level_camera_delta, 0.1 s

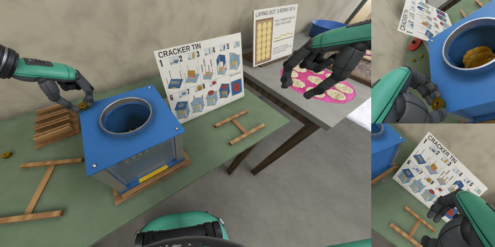R 253 173 244, 0 100 0, -58 0 81, 31, tips 15 24 124, 23 70 125, 7 70 125, -10 40 66, -22 39 59. L -286 264 276, 1 100 0, -71 1 -71, 16, tips 21 -29 124, 24 -62 126, 5 -58 124, -10 -41 57, -22 -41 51. Base. Head -7 42. Camera 474, 2 78 62, 100 -2 0

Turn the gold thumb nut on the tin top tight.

R501500500t500500500r500500500l500500499 L502500499499501500502t500501500i500498500m500498500r501501500l500500501 B500500500 E500499
